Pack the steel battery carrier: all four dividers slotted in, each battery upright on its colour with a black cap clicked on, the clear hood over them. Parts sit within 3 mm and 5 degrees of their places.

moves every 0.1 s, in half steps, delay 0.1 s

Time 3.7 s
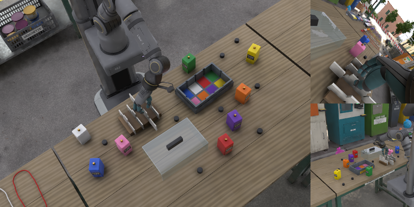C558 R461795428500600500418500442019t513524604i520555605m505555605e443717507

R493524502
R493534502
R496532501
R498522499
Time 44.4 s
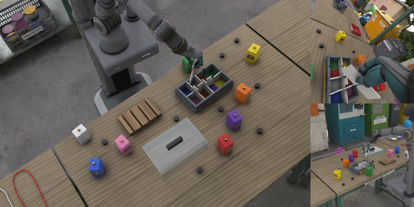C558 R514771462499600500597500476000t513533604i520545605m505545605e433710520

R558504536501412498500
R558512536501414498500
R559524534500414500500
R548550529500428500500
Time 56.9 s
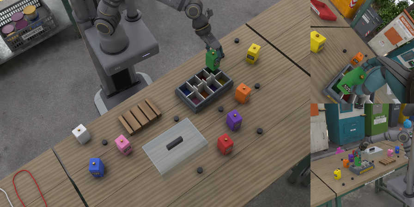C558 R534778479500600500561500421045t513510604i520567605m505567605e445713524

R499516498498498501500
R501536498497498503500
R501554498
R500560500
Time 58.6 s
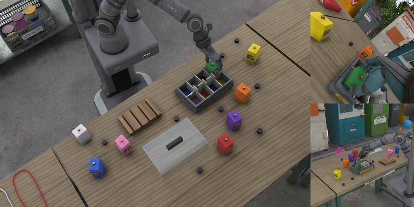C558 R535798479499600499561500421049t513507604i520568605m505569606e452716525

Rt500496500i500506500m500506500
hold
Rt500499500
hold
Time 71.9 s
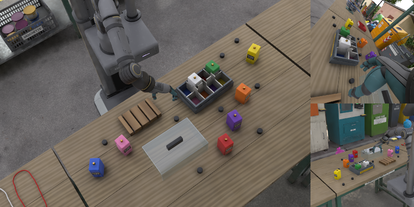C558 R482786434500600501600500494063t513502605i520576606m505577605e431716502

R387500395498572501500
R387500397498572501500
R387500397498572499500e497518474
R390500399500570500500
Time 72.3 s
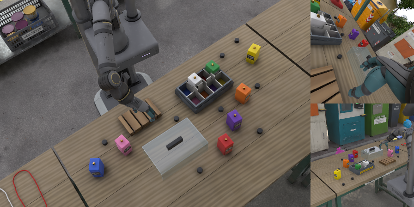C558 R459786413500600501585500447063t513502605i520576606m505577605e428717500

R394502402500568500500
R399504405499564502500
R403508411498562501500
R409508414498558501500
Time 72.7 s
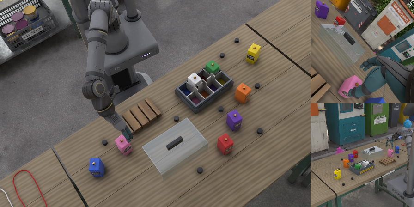C558 R440786396500600501557501418063t513502605i520576606m505577605e428722493

R412510417498556501500
R413510420500556500500
R415512420500556500500
R418512424500552500500
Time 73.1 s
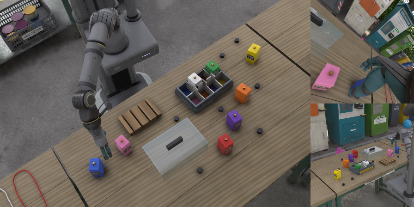C558 R424788382501600501525501403063t513502605i520576606m505577605e427730484

R435518439498542501500
R454522457498530501500
R477516479
R490508491
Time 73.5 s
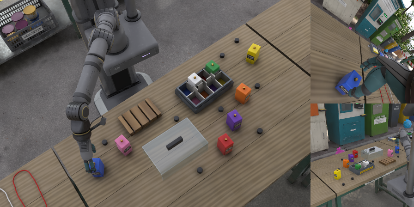C558 R413791372500600500500500400063t513502605i520576606m505577605e425742475

hold
R502500499500500500500
hold
R500498500
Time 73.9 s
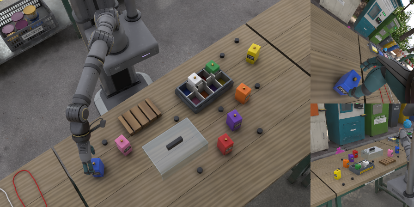C558 R413792371500600500499500400063t513502605i520576606m505577605e424744474

R499502502
R499514502
R501530502500498500500
R502538501
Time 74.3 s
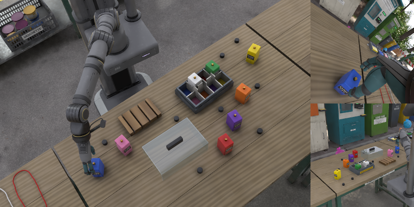C558 R413793371500600500499500400063t513502605i520576606m505577605e424744474

R502538501
R500524500
hold
R500502500
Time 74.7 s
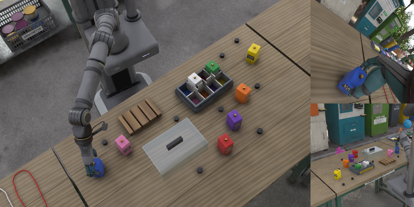C558 R413799371500600500500500400063t513502605i520576606m505577605e425745474

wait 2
Rt500504500i500496500m500495500
hold
Rt500504500i500496500m500495500
Rt500504500i500496500m500495500
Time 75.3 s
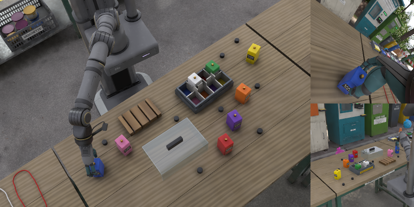C558 R413799371500600500500500400057t513504605i520574606m505573605e425745474

Rt500504500i500496500m500495500
Rt500504500i500496500m500495500
Rt500504500i500495500m500498500
Rt500499500i500495500m500501500
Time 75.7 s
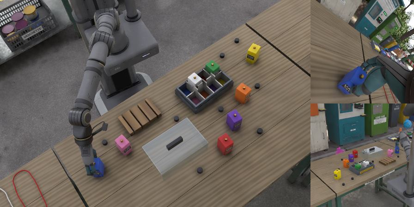C558 R413799371500600500500500400048t513508605i520569606m505568605e425745474

Rt500502500i499499500m500499500
Rt500508499i499498499m500496499
Rt500514499i499495500m500493499
Rt500515499
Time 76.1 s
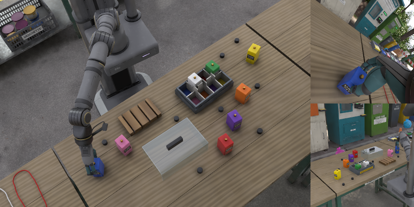C558 R413799371500600500500500400047t513508605i520568605m505568605e425745474

R501484502t501515498i500492499m500492498
R507456506500498500500
R519424514500496500500
R533398529500492500500
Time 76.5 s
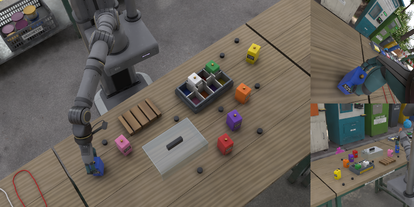C558 R413797372500600500500500400045t513510604i520567605m505567605e425744474

R546386543500490500500
R557384554500488500500
R568400566500486500500e537428563
R587428580502482501500
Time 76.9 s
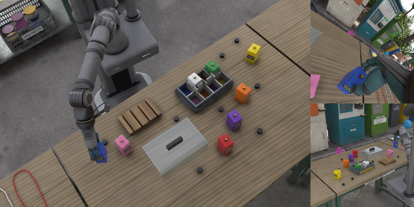C558 R422776379500600500506500400045t513509604i520567605m505567605e428733481

R601458595502478501500
R611480604502476501500
R614492607500476500500
R616498608500476500500
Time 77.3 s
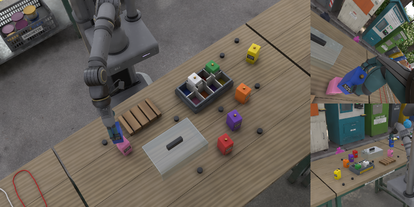C558 R439769396500600500519500402045t513509604i520567605m505567605e435720497

R616498608500476500500
R614498607502476501500
R614498607502476501500
R614498607502476501500
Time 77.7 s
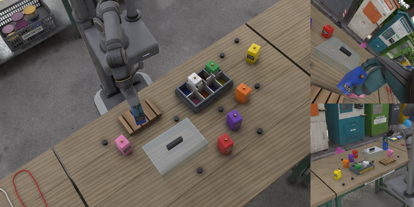C558 R457769412500600499532499405045t513509604i520567605m505567605e434712513

R614498607502476499500
R615498605502476499500
R613500605502476501500
R610506601500476500500
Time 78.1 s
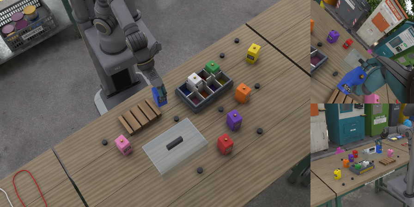C558 R480769433500600500547500412045t513509604i520567605m505567605e429709522

R603514595500478500500
R595526589501480498500
R578538573502484499500
R555544552502488499500
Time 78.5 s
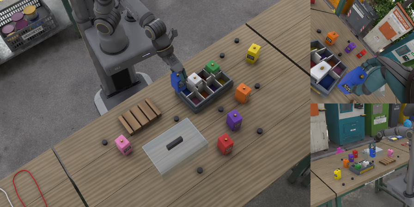C558 R499772450500600500558500419045t513509604i520567605m505567605e429708526

R531538530
R513522512500496500500
hold
hold
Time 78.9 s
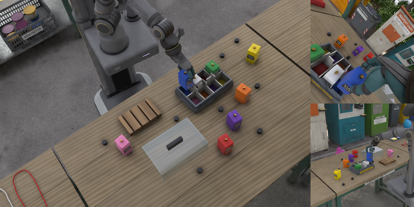C558 R505778456500600500561500421045t513509604i520567605m505567605e431708526

hold
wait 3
R497496497
hold
hold
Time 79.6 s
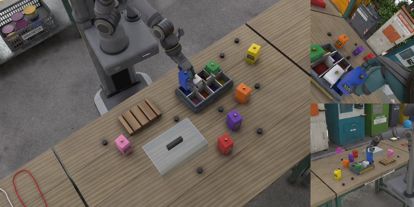C558 R505779456500600500562500421045t513509604i520567605m505567605e431708526

hold
hold
R501516498500502500500
R501536498
R501556498
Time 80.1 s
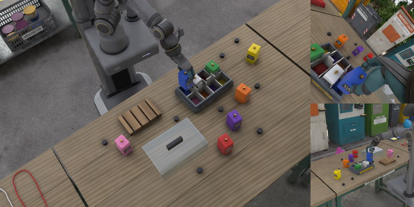C558 R504780456500600500561500421045t513509604i520567605m505567605e432708526

R500562500
R498564499
R498562499
R499552498
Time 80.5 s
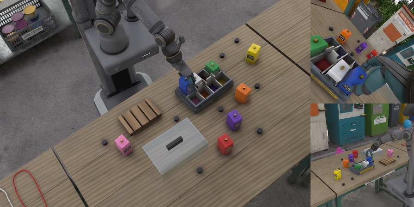C558 R505791456500600500561500421045t513509604i520567605m505567605e436710524

R498540499
R498522499
R498508499501500498500
hold
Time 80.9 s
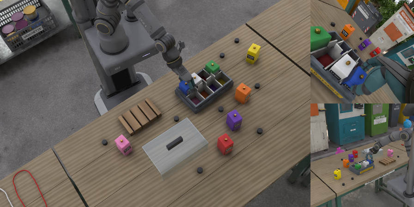C558 R505798456500600500561500421045t513509604i520567605m505567605e439711523

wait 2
R498500499t501507500i499497500m500496500
Rt499500500i500499500m500499500
Rt500499500i500501500m500501500
Rt500499500i500502500m500502500
Rt500498500i500502500m500502500
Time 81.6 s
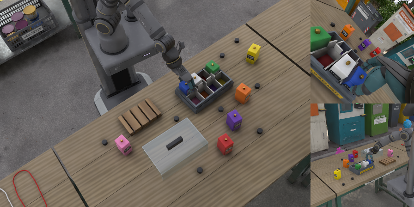C558 R505798456501600500561500421048t513508604i520568605m505568605e439711523

Rt500497500i500503500m500503500
Rt500496500i500505500m500504500
Rt500498500m500504500
hold
hold
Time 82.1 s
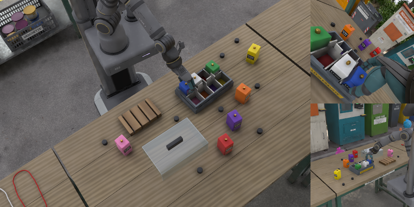C558 R505798456500600500561500421056t513504604i520573605m505573605e439711523

R501488498
R501468498
R501442498
R498422499
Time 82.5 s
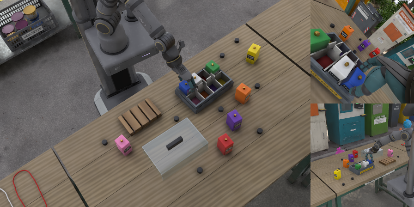C558 R505796456500600500561500421057t513504604i520574605m505574605e438711523

R498416499
R498428499
R501450498
hold
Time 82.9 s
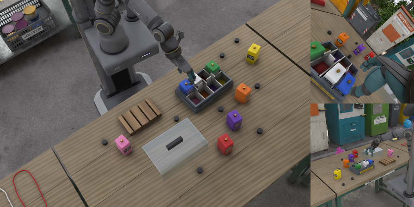C558 R505783456501600500561500421057t513504604i520574605m505574605e433709525

hold
hold
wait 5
B504500502
B516500509
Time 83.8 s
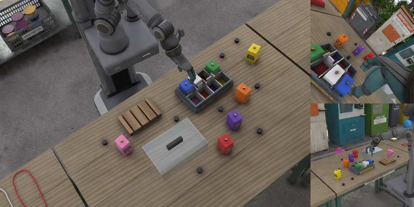C558 R505780456500600500561500421057t513504604i520574605m505574605e432709525

B532501518
B547502527
B556503532
B558503533
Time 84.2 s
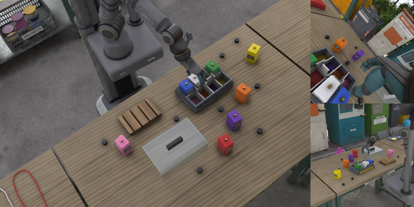C558 R514780450501600500564500423057t513504604i520574605m505574605e438709517

B553503531
B542502525
B527502516
hold
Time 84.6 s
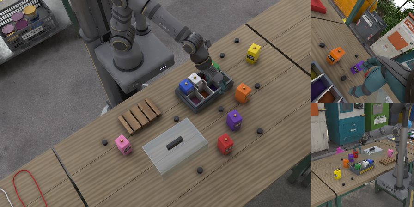C558 R533780441500600500571500429057t513504604i520574605m505574605e451709501

hold
hold
hold
hold
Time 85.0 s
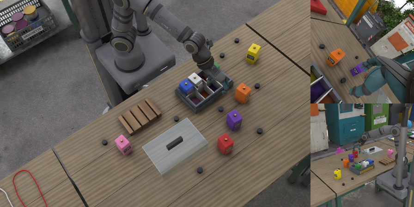C558 R535780440501600500571500430057t513504604i520574605m505574605e453709499

hold
hold
R510494501500482500500t500502500i500499500m500499500
R522490504500464500500t500506500i499497500m500497500
R538488507500440500500t500502500i500498500m500498500
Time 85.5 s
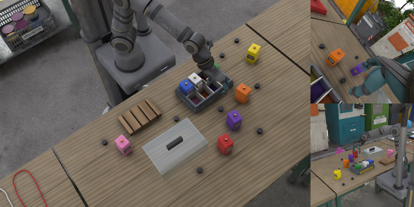C558 R535780440500600500572500430057t513504604i520574605m505574605e453709499

R547492510500426500500t500505500i500497500m500498500
R553494512500414500500t500499500i500499500
R555496512500412500500
R555498512501410498500
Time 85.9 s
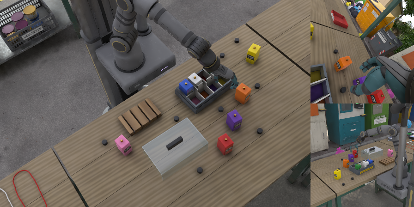C558 R543778442499600500594501466050t513509605i520571605m505571605e458710495

R555502512501412498500
R555514512501410498500
R555530512501412498500
R553548512501414498500
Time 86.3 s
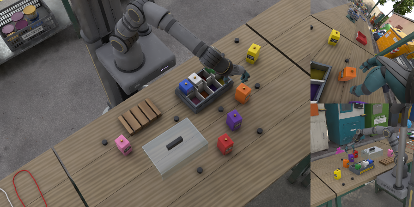C558 R553778445500600500598500520052t513507605i520571605m505571605e469717485

R549560510501422498500
R537558509500438500500
R524550505500458500500
R512530503500478500500
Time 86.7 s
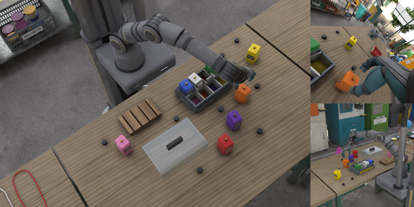C558 R562788447500600500577500564052t513507605i520571605m505571605e481732474

hold
hold
hold
hold
hold
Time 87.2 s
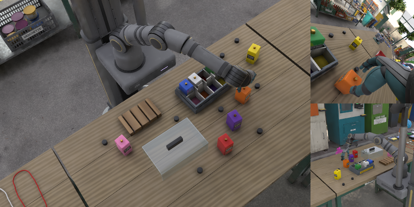C558 R564792447500600500571500571052t513507605i520571605m505571605e484738472

hold
R498496499
hold
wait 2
R498516499
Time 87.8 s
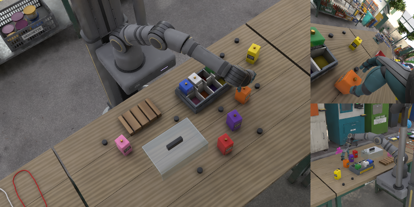C558 R564792447500600500571500571052t513507605i520571605m505571605e484737472

R500530500
R500542500
R501538498
R498526499
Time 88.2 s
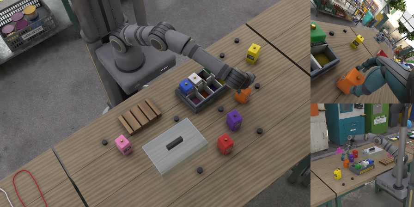C558 R564797447499600500571500571052t513507605i520571605m505571605e485738472

hold
hold
hold
Rt500503500i500497500m500497500
Rt500505500i500495500m500495500
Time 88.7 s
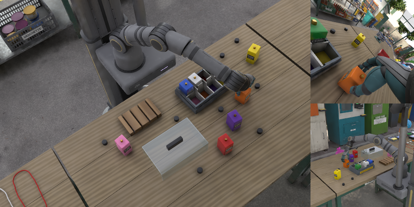C558 R564799447500600500571500571052t513507605i520571605m505571605e485739471

Ri500495500m500495500
Rt500505500i500495500m500495500
Rt500504500i500495500m500495500
Rt500504500i500495500m500495500
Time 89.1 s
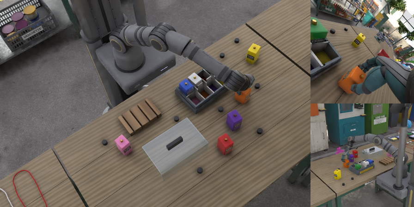C558 R564799447500600500571500571040t513513605i520565605m505565605e485739471

Rt499500500i500495500m500498500
Rt500504499i500499499
Rt500510498i500497499m500496498
Rt501515497i499495499m500494498
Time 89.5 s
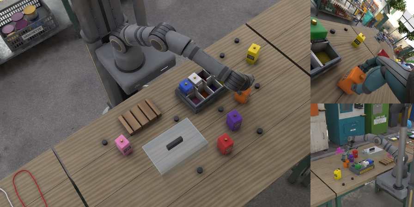C558 R564799448499600500571500571038t513513604i520563605m505563605e485739471

R498494499
R494474500t501514498i499493499m500493498
R485448500
R468420501499502498500t501513498
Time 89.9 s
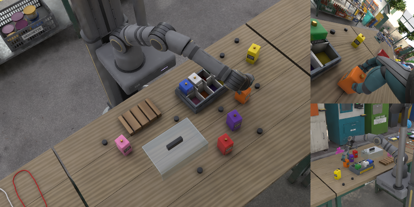C558 R563797448499600500571500571036t513515604i520563605m506563605e485738471

R451400504499504498500
R431394507500506500500e445424536
R418400509500506500500
R397432509502508501500
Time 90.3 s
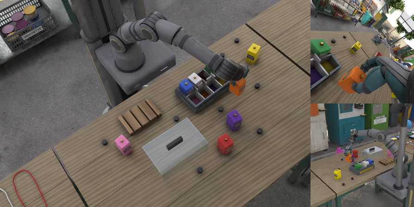C558 R556783448500600500572500569036t513515604i520563605m506563605e478728475

R378464512500510500500
R369492511501512502500
R380504512499510502500
R408516508501508502500
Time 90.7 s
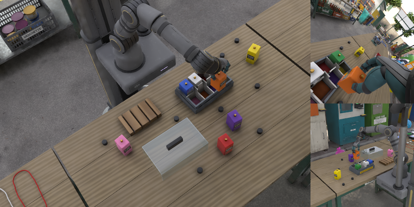C558 R537775450501600500576500565036t513515604i520563605m506563605e463715484

R440524505
R470520502
R488510498500502500500
hold
